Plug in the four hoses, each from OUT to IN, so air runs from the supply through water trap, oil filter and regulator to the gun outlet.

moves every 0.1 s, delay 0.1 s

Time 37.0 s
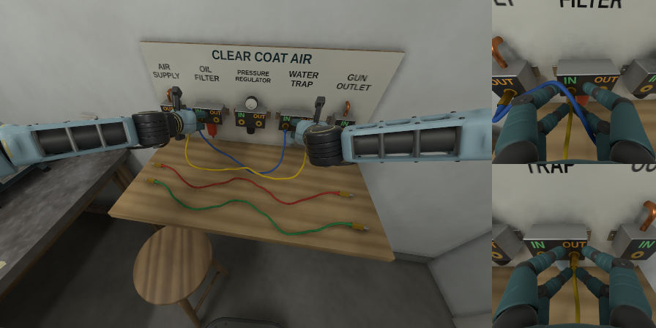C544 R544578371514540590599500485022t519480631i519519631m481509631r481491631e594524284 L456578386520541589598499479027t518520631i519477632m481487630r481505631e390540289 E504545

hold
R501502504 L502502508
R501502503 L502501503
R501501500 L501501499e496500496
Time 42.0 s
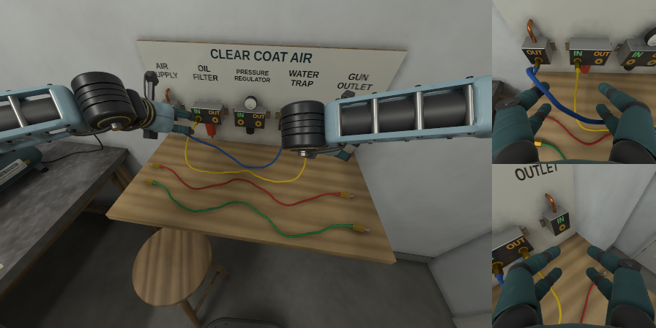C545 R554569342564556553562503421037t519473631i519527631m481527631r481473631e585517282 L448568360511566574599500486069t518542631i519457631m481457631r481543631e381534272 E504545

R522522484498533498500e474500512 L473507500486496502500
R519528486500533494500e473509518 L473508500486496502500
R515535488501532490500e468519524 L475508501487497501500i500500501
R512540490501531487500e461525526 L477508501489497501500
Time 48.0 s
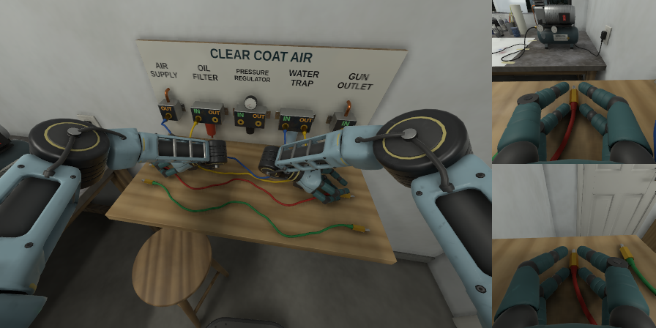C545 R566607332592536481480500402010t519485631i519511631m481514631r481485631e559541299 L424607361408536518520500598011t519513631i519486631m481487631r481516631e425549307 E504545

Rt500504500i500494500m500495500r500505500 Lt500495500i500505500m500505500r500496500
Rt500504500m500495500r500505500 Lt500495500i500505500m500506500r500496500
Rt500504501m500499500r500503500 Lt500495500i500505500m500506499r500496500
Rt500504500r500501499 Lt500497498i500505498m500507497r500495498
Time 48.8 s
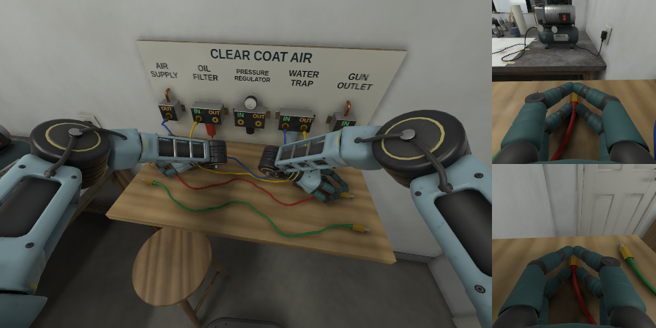C545 R566607333592536481480500402000t519493631i519505632m481510631r481489631e558541299 L424607361408535518519500598000t519504630i519494630m481491631r481510631e425550307 E504545

Rt500523486i500465474m500464476r500536476 Lt500467473
Rt500533474i500454452m500452454r500548455
Rt500534472i500454447m500451449r500549450
R500494499i500454447 L500495496
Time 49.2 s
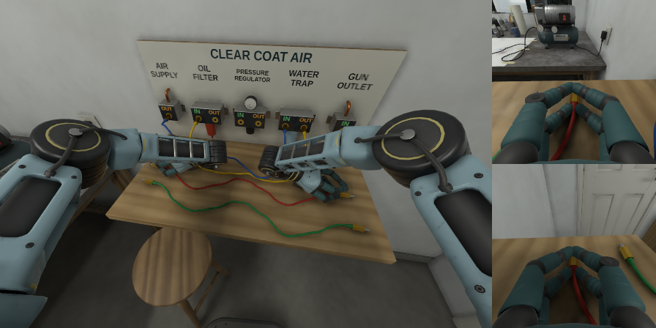C545 R566607333592536481480500402000t519494630i519503631m481509631r481490631e558541299 L424607361408535518520500598000t519503629i519494631m481492631r481510631e425550307 E504545

R500482499t500533474 L500486489
R498469499501497502500t500532474 L501474482500503498500
R495461498503491506500 L504464477501507495500
R491459498504484510500 L506459476501512491500
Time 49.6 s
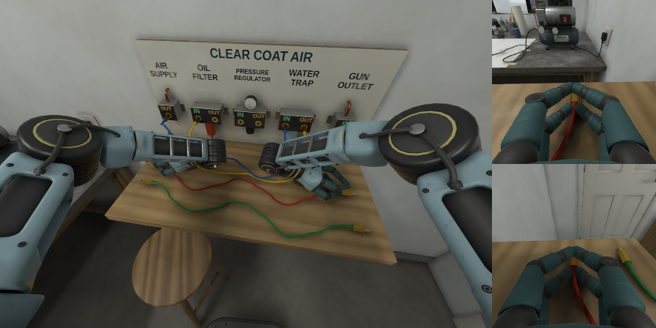C545 R565603332591536482481500402000t519495629i519503631m481508631r481490631e560538298 L424604358409536519521500598000t519503629i519494631m481492631r481510631e422546305 E504545

R488462499506478513500 L509460479500518487500
R483466501506474515500 L511462484499523484500
R477469503506472516500 L515464488499527483500
R469471506505471515500 L519465491500528484500
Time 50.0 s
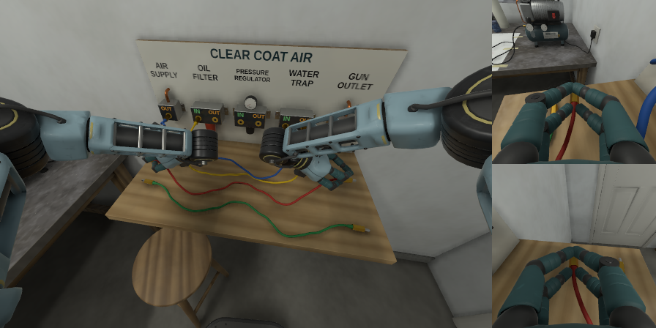C545 R561590333587549506504505400000t519495629i519503631m481508631r481490631e567523292 L427591352420548536539496592000t519503629i519494631m481492631r481510631e409536299 E504545

R462474509505470514500e511475482 L522466493500529485500
R454476512505469512500 L526469497501530487500
R447479515505468510500 L529472500501531488500
R439482518506468508500 L532476504503531490500
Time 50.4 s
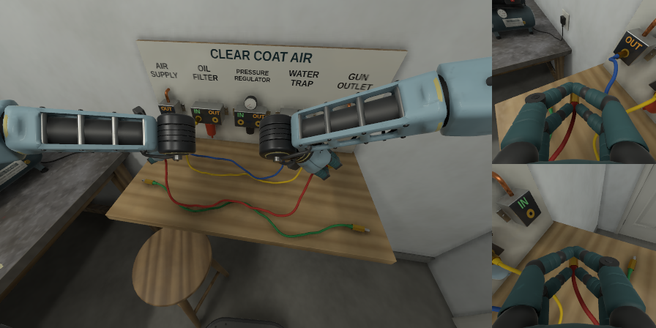C545 R549581337570561537537514408000t519495629i519503631m481508631r481490631e572514286 L435580351446560559566486574000t519503629i519494631m481492631r481510631e396530289 E504545

R433486521507468506500 L535480509505532492500e483501482
R429490524509468504500 L537486513508531493500
R428493527512468503500 L538491517510531493500
R429497530514469502500e472505508 L537497521512531493500
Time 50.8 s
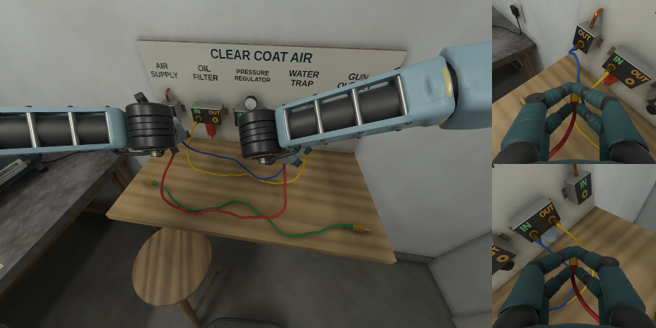C545 R526576345546562564566524429000t519495629i519503631m481508631r481490631e567511285 L447573354477561576586476545000t519503629i519494631m481492631r481510631e390530283 E504545

R432501533516469502500e472509509 L534502526515530493500
R440504536517470502500 L530508530517528493500
R451508538519471503500 L526513534518527492500
R467509537516477503500 L521515533515522493500
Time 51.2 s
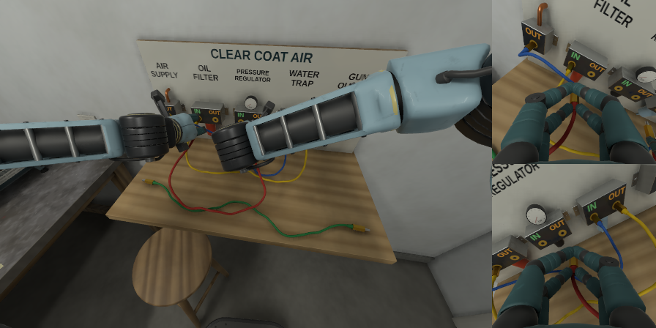C545 R503575357518549585586535462000t519495629i519503631m481508631r481490631e558514288 L459573363510549587593464509000t519503629i519494631m481492631r481510631e386536281 E504545

R482510533511485502500 L515515529509514496500
R492507525 L509512521
R499504514 L505507512
hold
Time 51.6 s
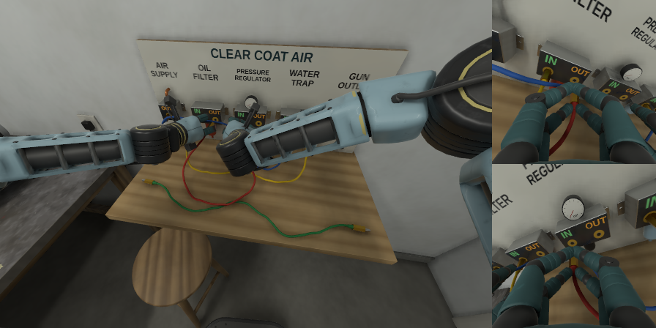C545 R493578368499537593590540485000t519495629i519503631m481508631r481490631e555520291 L466577373530536588590459486000t519503629i519494631m481492631r481510631e387542283 E504545

hold
hold
hold
hold
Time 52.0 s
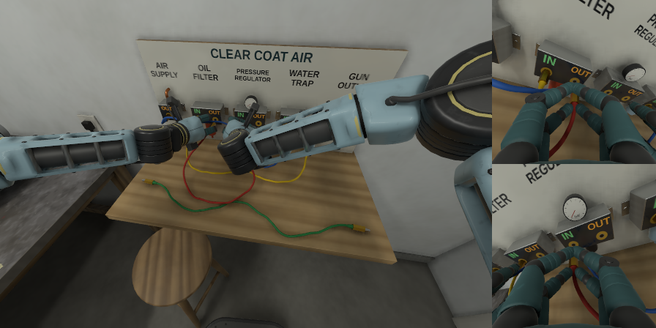C545 R493578370498536593590540486000t519495629i519503631m481508631r481490631e555520292 L466578375530536588590459486000t519503629i519494631m481492631r481510631e387542284 E504545

L501499499
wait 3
Lt500480486i500536470
L502499499t500510500i500504495
Lt500517501i500487500
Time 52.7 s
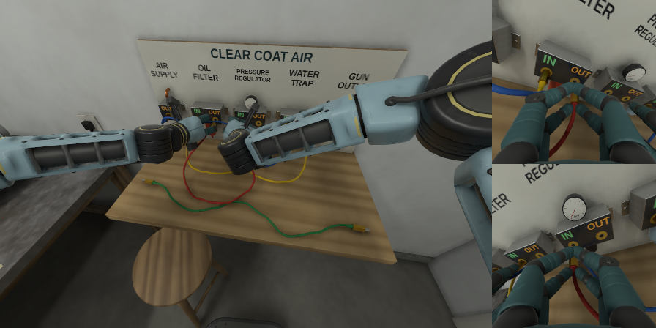C545 R493578370498536593590541486000t519495629i519503631m481508631r481490631e555521292 L466578375530536588590459486000t519503629i519494631m481492631r481510631e387542284 E504545

Lt500514502
hold
Li500493501
hold
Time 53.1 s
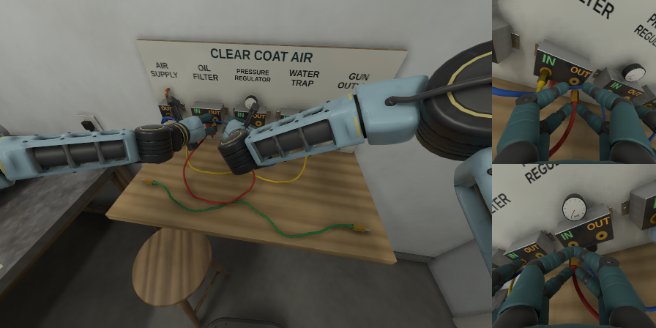C545 R493578370498536593590541486000t519495629i519503631m481508631r481490631e555521292 L466578375530536588590459486019t519519631i519484630m481492631r481510631e387542284 E504545

hold
hold
Rt500503498i500476481
Rt500485502i500510499
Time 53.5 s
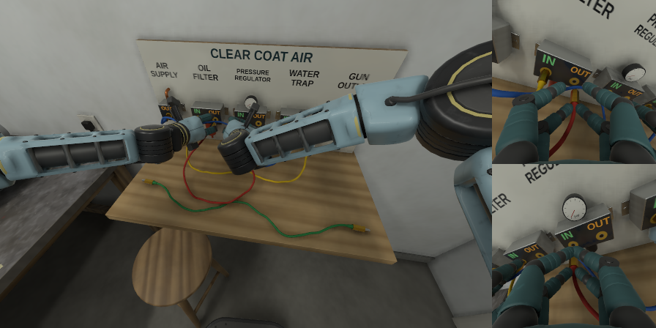C545 R493578370498536593590541486000t519495629i519503631m481508631r481490631e555521292 L466578375530536588590459486023t519520631i519481631m481492631r481510631e387542284 E504545

hold
Ri500513501
Ri500513502
hold
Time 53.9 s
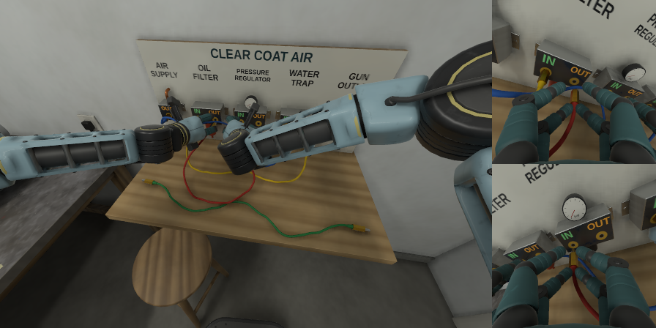C545 R493578370498536593590541486016t519481631i519513630m481508631r481490631e555521292 L466578375530536588590459486023t519520631i519481631m481492631r481510631e387542284 E504545

hold
hold
hold
R501499501 L501499500502498500500e504499504
R501499503501501500500 L501499501504497499500e504504505
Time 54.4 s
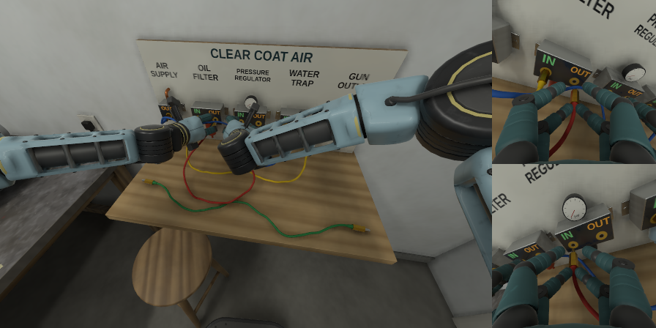C545 R493578370498536593590541486023t519480631i519519631m481508631r481490631e555521292 L466578375530536588590459486023t519520631i519481631m481492631r481510631e387542284 E504545

R501499504 L502499502505496499500e503515506
R501499504 L501500504e500524504
R501499505500501500500 L500500505502497500500e501521504
R502499506 L501499506
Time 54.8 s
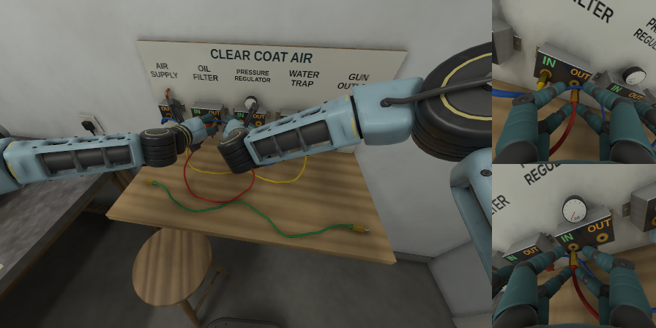C545 R493578372499535594590541486023t519480631i519519631m481508631r481490631e554521292 L466578376527532591590459488023t519520631i519481631m481492631r481510631e388546286 E504545

R502499507 L502499506
R503499506 L503498506
L502499504
hold
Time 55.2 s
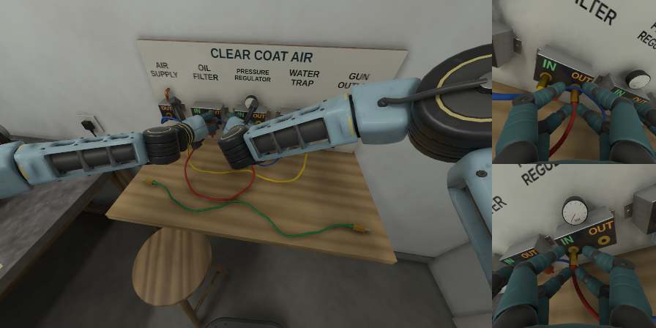C545 R493578374500536593590540485023t519480631i519519631m481508631r481490631e554522293 L466578378526531591591459489023t519520631i519481631m481492631r481510631e389548287 E504545

hold
L502501507
L503501511
L504501515
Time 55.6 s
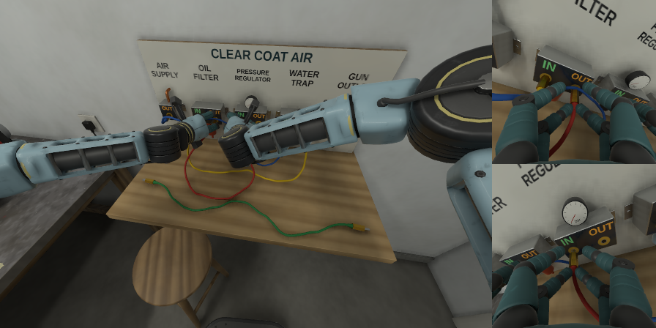C545 R493578375500536593590540485023t519480631i519519631m481508631r481490631e554522294 L467578379526532591590459489023t519520631i519481631m481492631r481510631e389548288 E504545

L504501515
L504501517501500500500
R501502504 L503501519
R502502508 L503501519
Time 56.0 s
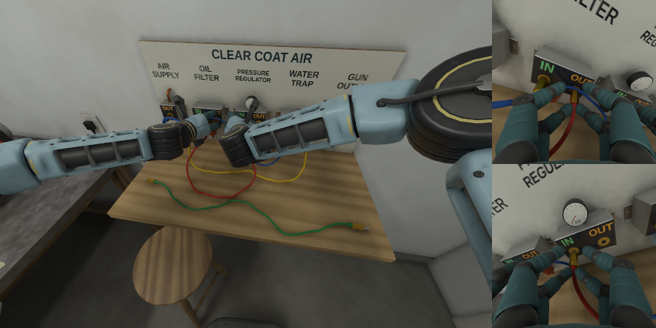C545 R494577376500535594590540485023t519480631i519519631m481508631r481490631e555523295 L468578382526532591590459488023t519520631i519481631m481492631r481510630e391549291 E504545

R503503513
R504504517
R504505520 L503501517
R504505520e495503502 L502501513
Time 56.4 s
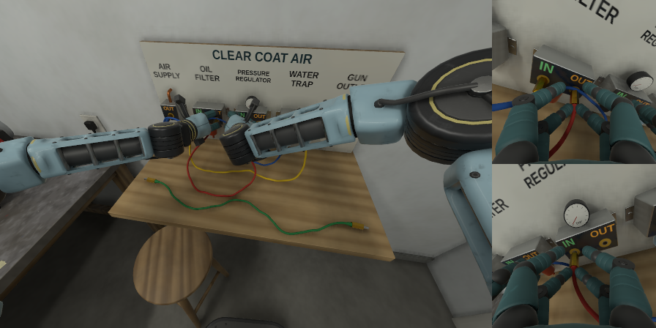C544 R494577378500535594590540485023t519480631i519519631m481508631r481490631e555524297 L468578383527533591590459488023t519520631i519481631m481492631r481510630e392549292 E504545

R505504520 L501500509
R506504519 L501501508
L501501507
hold
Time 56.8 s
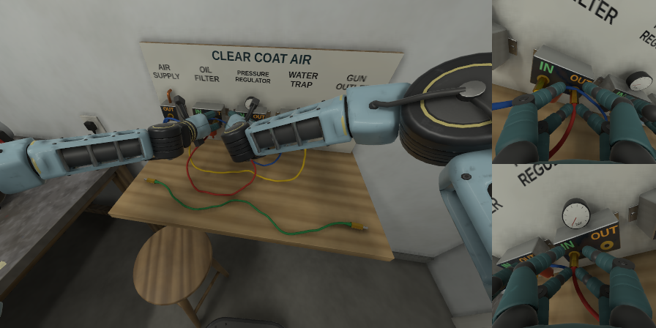C544 R493579380499537593590540485023t519480631i519519631m481508631r481490631e554524297 L467579383527532591590459488023t519520631i519481631m481492631r481510630e391549292 E504545

R504502514
R504502510 L502501508
R503501506 L502501506
R503501501 L501500503
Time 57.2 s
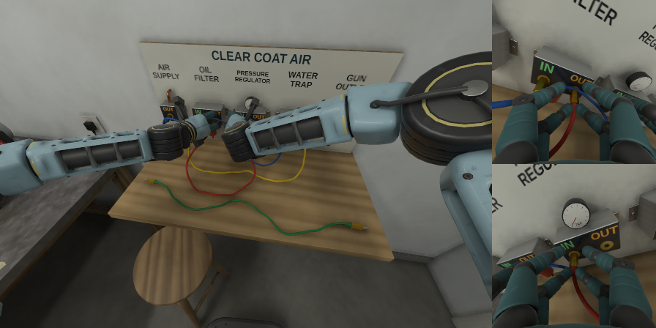C544 R493578380499537593590540485023t519480631i519519631m481508631r481490631e554524296 L467578382526532591590459488023t519520631i519481631m481492631r481510630e391549291 E504545

R502500497 L500500501
R502500496 L500499500
hold
hold
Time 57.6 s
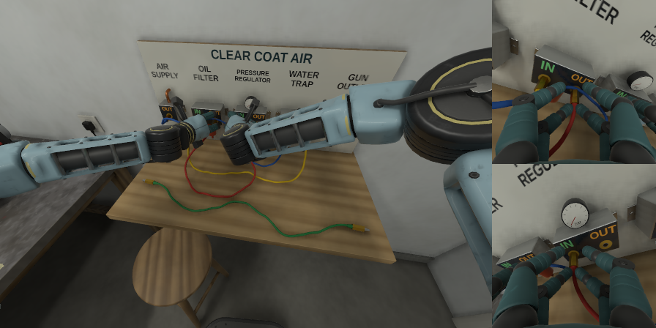C545 R494578377499536593590540485023t519480631i519519631m481508631r481490631e554523294 L467579380526532591590459488023t519520631i519481631m481492631r481510630e390549288 E504545

L501498501
hold
hold
R501499500 L502499505
R501499502 L503499509
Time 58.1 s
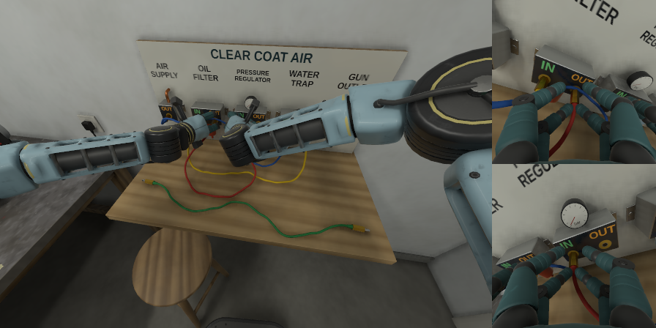C545 R494578376500535594590541485023t519480631i519519631m481508631r481490631e554523293 L467579380526532591590459488023t519520631i519481631m481492631r481510630e389549288 E504545

L503500512
L503500515
R502501502 L503501518
L503501519
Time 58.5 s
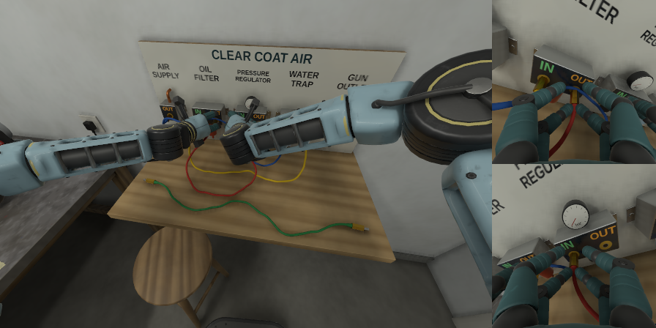C545 R494578378500535594590540485023t519480631i519519631m481508631r481490631e554524295 L467579382527532591590459488023t519520631i519481631m481492631r481510630e391549290 E504545

L503500519
R501502502
hold
L502500517
L501499511
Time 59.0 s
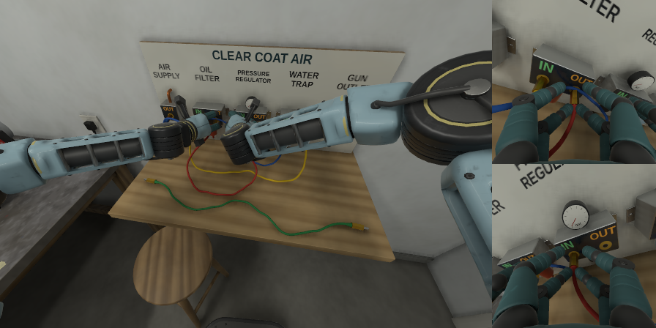C544 R494578379500535594590540485023t519480631i519519631m481508631r481490631e554524296 L468579383527533590590459488023t519520631i519481631m481492631r481510630e392549292 E504545

L500498505
R501502500 L500498501
R501501498 L499498497
R501500497
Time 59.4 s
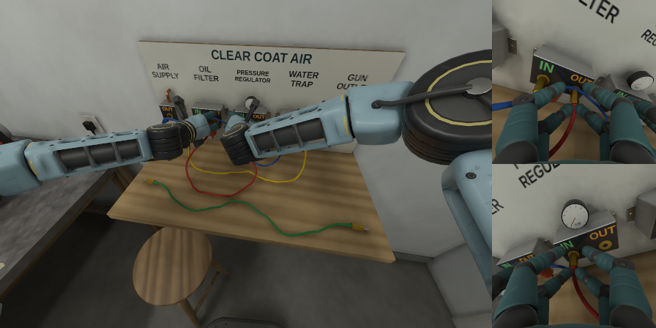C545 R494578377500535594590540485023t519480631i519519631m481508631r481490631e554523295 L467579381527533591590459488023t519520631i519481631m481492631r481510630e390549289 E504545

L500498498
L501498499
hold
hold
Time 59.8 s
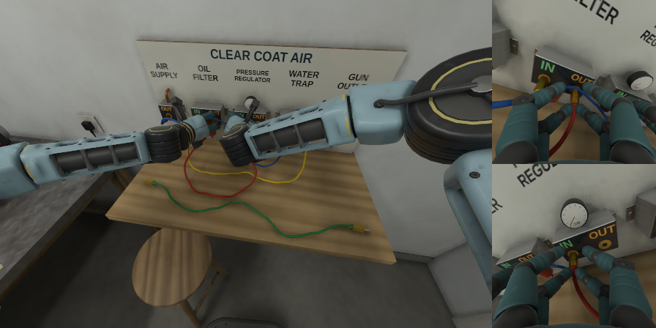C545 R493578376500536593590541485023t519480631i519519631m481508631r481490631e554523293 L467579379526532591590459488023t519520631i519481631m481492631r481510630e389550287 E504545

L501498497
L500498495
L500499493
L499499491
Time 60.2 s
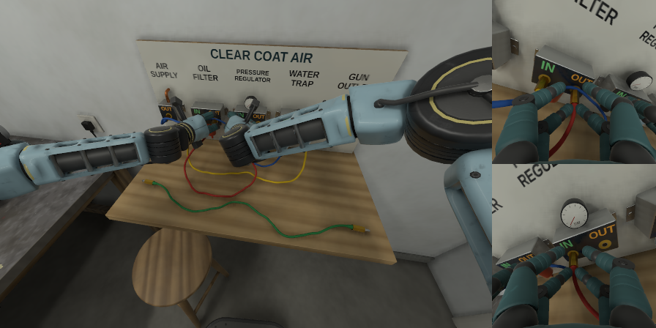C545 R493578376500535594590541485023t519480631i519519631m481508631r481490631e554523293 L467578379526531591590459488023t519520631i519481631m481492631r481510630e389550287 E504545

L499499488499500500500e498495497
L499498488497500501500e499494498
L500498490492500502500e500489499
L500499493486500502500e504485502
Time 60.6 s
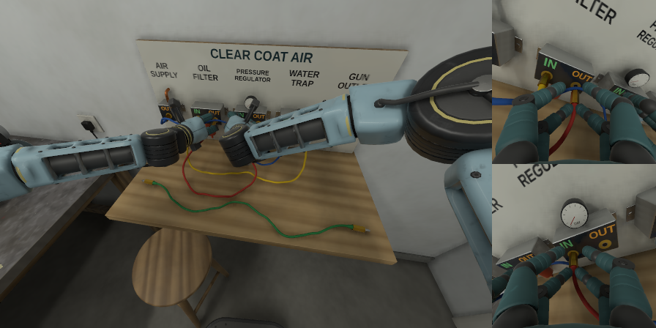C545 R494578376500535594590540485023t519480631i519519631m481508631r481490631e554523293 L466578376526532591591459489023t519520631i519481631m481492631r481510630e388549285 E504545

L500500494481500503500
L500500495478500503500
L501500495477500504500
L501501495477500504500
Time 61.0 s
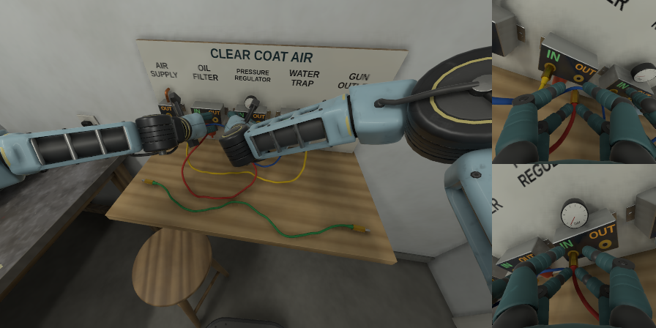C545 R493578376500535594590540485023t519480631i519519631m481508631r481490631e554523293 L465579374524550583592460497023t519520631i519481631m481492631r481510630e389543286 E504545

L501501495477500504500
L501501494477500503500
L501501493478500503500
L501501492480500503500
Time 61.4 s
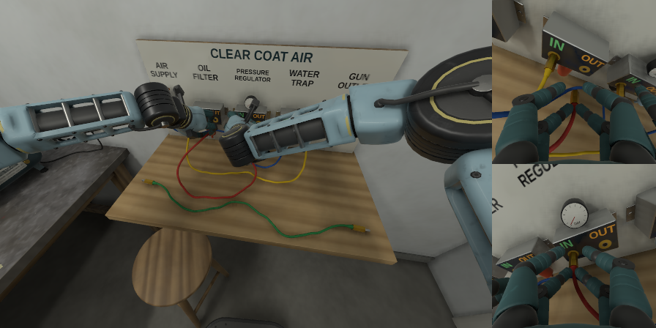C545 R493578376500535594590540485023t519480631i519519631m481508631r481490631e554523293 L465580373522571567593465507023t519520631i519481631m481492631r481510630e393538289 E504545

L501501491484500502500
L501500491488500502500
hold
hold
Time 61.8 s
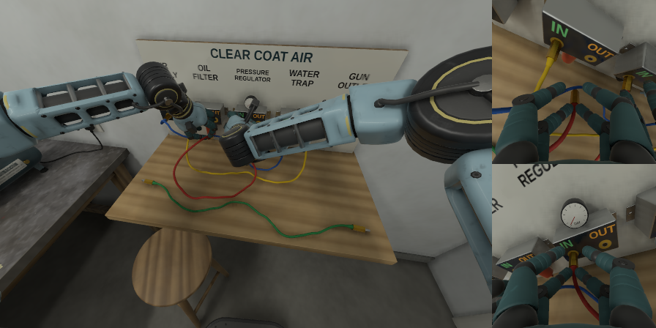C545 R493578376500535594590541485023t519480631i519519631m481508631r481490631e554523293 L465581370520584551594470514023t519520631i519481631m481492631r481510630e397536291 E504545

hold
L500499498
hold
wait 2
L501499497493500501500
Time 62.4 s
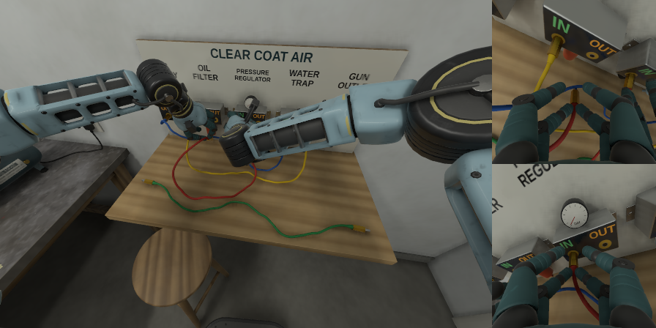C545 R493578376500535594590540485023t519480631i519519631m481508631r481490631e554523293 L465581369519585549595471514023t519520631i519481631m481492631r481510630e397536292 E504545

L500498496486500502500
L500496494481500503500
L501493493481500503500
L501490491485500502500
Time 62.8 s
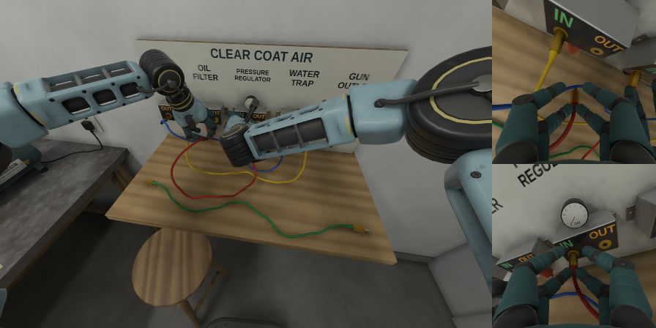C545 R493578376500535594590540485023t519480631i519519631m481508631r481490631e554523293 L465581368517592535595476519023t519520631i519481631m481492631r481510630e401535294 E504545

L501487490490500502500e512491504
L500485490495500501500
L500485490
L499489493
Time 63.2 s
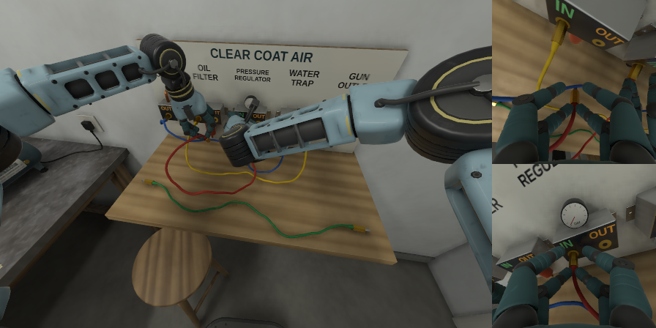C545 R493578376500535594590541485023t519480631i519519631m481508631r481490631e554522293 L465577365515596524596479521023t519520631i519481631m481492631r481510630e405532296 E504545

hold
hold
hold
L501497494498500501500
L500495489496500501500
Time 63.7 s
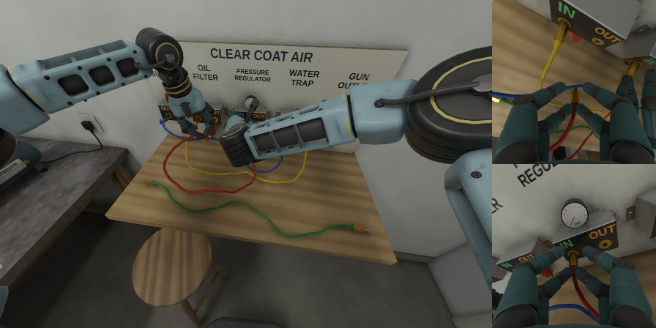C545 R493578376500535594590540485023t519480631i519519631m481508631r481490631e554523293 L464575364515596523596480521023t519520631i519481631m481492631r481510630e404531295 E504545

L499492483495500501500
L498490479494500501500
L497487477495500501500
L497486477496500501500
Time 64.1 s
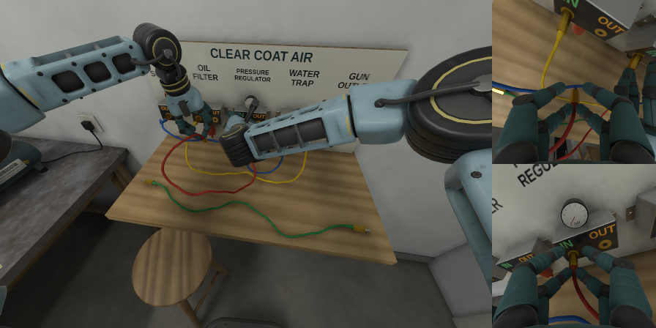C545 R493578376500535594590541485023t519480631i519519631m481508631r481490631e554523293 L464574360514597519596482522023t519520631i519481631m481492631r481510630e403531294 E504545

L498486479
L499487483
L499491489499500500500
hold
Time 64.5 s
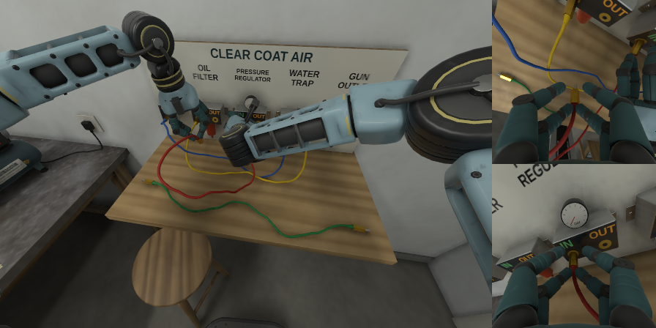C545 R493578376500535594590540485023t519480631i519519631m481508631r481490631e554523293 L463569353514598516596483523023t519520631i519481631m481492631r481510630e401529292 E504545

hold
hold
hold
hold
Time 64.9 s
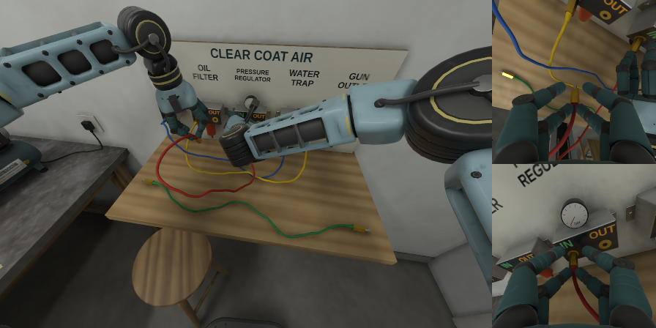C545 R493578376500535594590540485023t519480631i519519631m481508631r481490631e554523293 L462568352514598515596483523023t519520631i519481631m481492631r481510630e400529291 E504545

hold
L502499504510500499500
L503499510519500497500
L504500514527500496500
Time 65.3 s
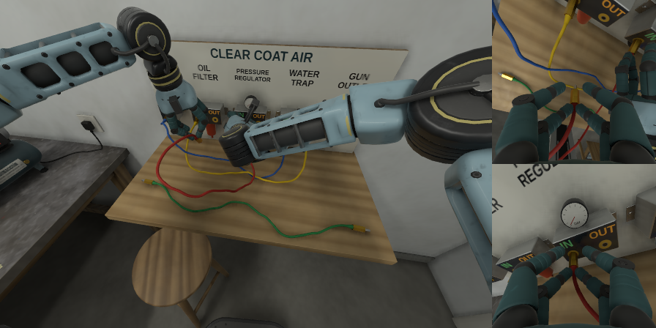C545 R493578376500535594590541485023t519480631i519519631m481508631r481490631e554523293 L462568353514597520596481522023t519520631i519481631m481492631r481510630e400529291 E504545

L503502515529501495500
L504504515529501495500
L504507515529501495500e482511487
L504509515529500495500
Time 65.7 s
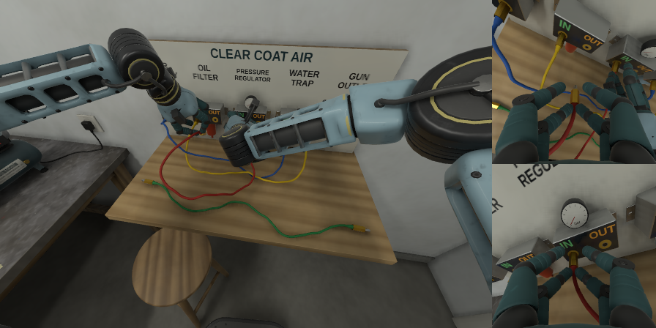C545 R493578376500535594590540485023t519480631i519519631m481508631r481490631e554523293 L463569360519584550595470513023t519520631i519481631m481492631r481510630e393532286 E504545

L504510515530500495500
L504511514530500495500
L504513513530501495500
L504514513529501496500
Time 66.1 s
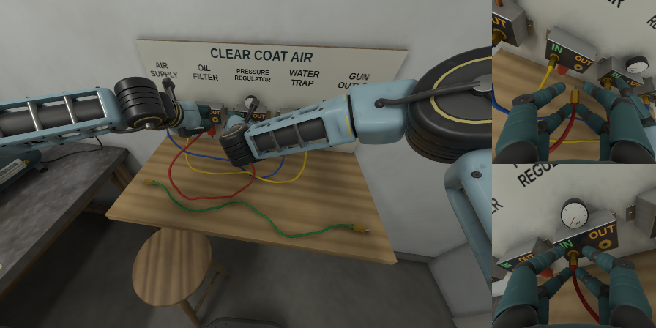C545 R493578376500535594590540485023t519480631i519519631m481508631r481490631e554523293 L465572366523561576593462502023t519520631i519481631m481492631r481510630e388537283 E504545

L504514513528501496500
L504514513521500497500
L504512513513500497500
L504508509
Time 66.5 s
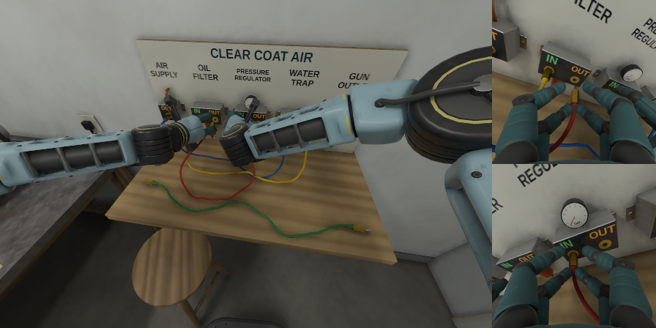C545 R494578376500535594590540485023t519480631i519519631m481508631r481490631e554523293 L466577372526536590591460490023t519520631i519481631m481492631r481510630e386545283 E504545

L502504504503500500500
hold
L500499499
L501499499500500500500
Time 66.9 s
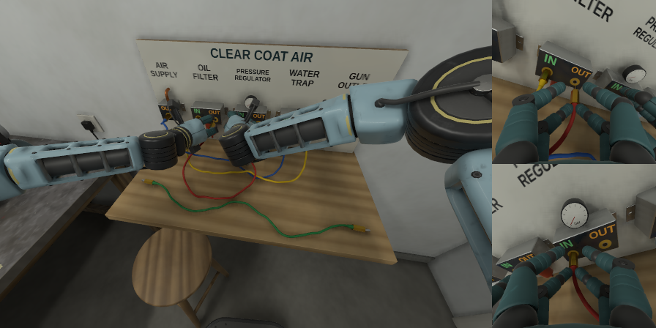C545 R493578376500535594590540485023t519480631i519519631m481508631r481490631e554522293 L466578374526532591591459488023t519520631i519481631m481492631r481510630e387548285 E504545

hold
L501499500
L501498503498500500500
L501498505
L502498506497500500500
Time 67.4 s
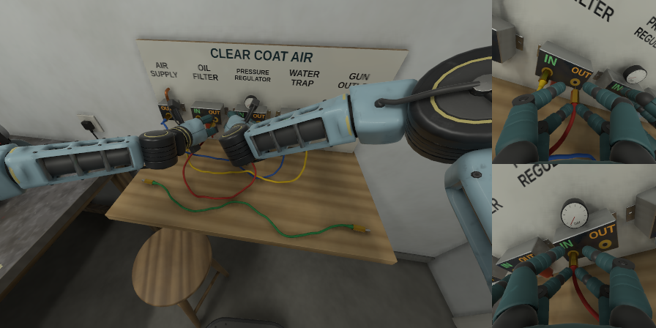C545 R493578376500535594590540485023t519480631i519519631m481508631r481490631e554523293 L466578374526533591591459489023t519520631i519481631m481492631r481510630e387548285 E504545

L502498506
L502498506e505495505
L502498506e505496505
L502499506e505497505
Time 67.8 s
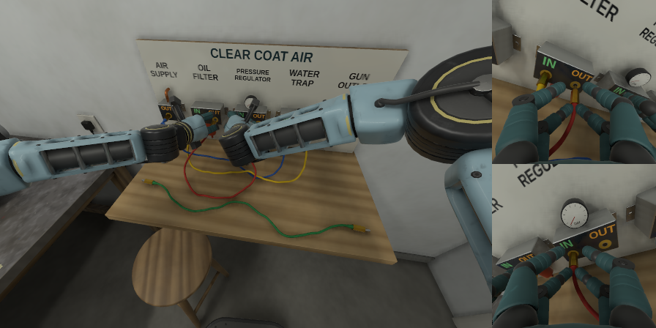C545 R493578376500535594590540485023t519480631i519519631m481508631r481490631e554523293 L466578377526535590591459490023t519520631i519481631m481492631r481510630e389547286 E504545

L502499505
hold
hold
hold
